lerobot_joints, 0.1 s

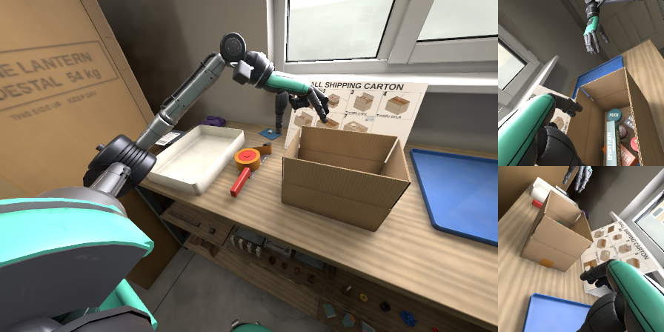R joints 78 30 -13 51 78 -105 -67, 627 -285 200, 3 22 -98, 23 95 22, 96, tips 15 -9 124, 20 100 126, 4 103 125, -13 104 122, -28 102 104. L joints 75 57 -39 102 99 -73 -20, 543 180 263, 13 -20 -97, -50 83 -24, 96, tips 15 9 124, 24 -103 125, 6 -103 126, -10 -40 66, -21 -39 60. Torso joints 188. Base. Head 34 31. Camera 159 52 463, 60 49 -64, 56 -82 -11
{"right_j1.pos": 78.0, "right_j2.pos": 29.8, "right_j3.pos": -12.8, "right_j4.pos": 50.6, "right_j5.pos": 78.2, "right_j6.pos": -105.3, "right_j7.pos": -67.1, "right_grip.pos": 100, "right_thumb_x.pos": 14.7, "right_thumb_y.pos": -9.5, "right_thumb_z.pos": 123.8, "right_index_x.pos": 20.5, "right_index_y.pos": 100.1, "right_index_z.pos": 126.0, "right_middle_x.pos": 3.6, "right_middle_y.pos": 102.8, "right_middle_z.pos": 125.1, "right_ring_x.pos": -12.5, "right_ring_y.pos": 104.1, "right_ring_z.pos": 121.8, "right_little_x.pos": -27.6, "right_little_y.pos": 102.1, "right_little_z.pos": 103.5, "left_j1.pos": 75.2, "left_j2.pos": 57.2, "left_j3.pos": -38.7, "left_j4.pos": 102.1, "left_j5.pos": 98.9, "left_j6.pos": -73.0, "left_j7.pos": -20.4, "left_grip.pos": 100, "left_thumb_x.pos": 15.0, "left_thumb_y.pos": 9.4, "left_thumb_z.pos": 123.9, "left_index_x.pos": 23.9, "left_index_y.pos": -103.2, "left_index_z.pos": 125.2, "left_middle_x.pos": 6.4, "left_middle_y.pos": -103.4, "left_middle_z.pos": 125.5, "left_ring_x.pos": -9.8, "left_ring_y.pos": -40.3, "left_ring_z.pos": 66.0, "left_little_x.pos": -21.1, "left_little_y.pos": -38.9, "left_little_z.pos": 59.5, "t1.pos": 188.1, "forward.pos": 0.0, "left.pos": 0.0, "turn_left.pos": 0.0, "pan.pos": 34.5, "tilt.pos": 30.7}

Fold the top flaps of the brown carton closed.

{"right_j1.pos": 77.9, "right_j2.pos": 29.9, "right_j3.pos": -12.7, "right_j4.pos": 50.6, "right_j5.pos": 78.3, "right_j6.pos": -105.4, "right_j7.pos": -67.2, "right_grip.pos": 100, "right_thumb_x.pos": 14.8, "right_thumb_y.pos": -8.9, "right_thumb_z.pos": 124.2, "right_index_x.pos": 20.6, "right_index_y.pos": 102.7, "right_index_z.pos": 125.2, "right_middle_x.pos": 3.6, "right_middle_y.pos": 102.9, "right_middle_z.pos": 125.0, "right_ring_x.pos": -12.5, "right_ring_y.pos": 103.3, "right_ring_z.pos": 121.7, "right_little_x.pos": -27.6, "right_little_y.pos": 102.2, "right_little_z.pos": 103.5, "left_j1.pos": 75.3, "left_j2.pos": 57.1, "left_j3.pos": -38.8, "left_j4.pos": 102.2, "left_j5.pos": 98.7, "left_j6.pos": -73.1, "left_j7.pos": -20.2, "left_grip.pos": 100, "left_thumb_x.pos": 15.0, "left_thumb_y.pos": 9.5, "left_thumb_z.pos": 124.5, "left_index_x.pos": 23.2, "left_index_y.pos": -103.7, "left_index_z.pos": 124.8, "left_middle_x.pos": 6.3, "left_middle_y.pos": -103.6, "left_middle_z.pos": 125.5, "left_ring_x.pos": -9.9, "left_ring_y.pos": -40.4, "left_ring_z.pos": 65.8, "left_little_x.pos": -20.8, "left_little_y.pos": -38.9, "left_little_z.pos": 59.5, "t1.pos": 188.1, "forward.pos": -10.4, "left.pos": 42.3, "turn_left.pos": -0.6, "pan.pos": 34.4, "tilt.pos": 30.7}
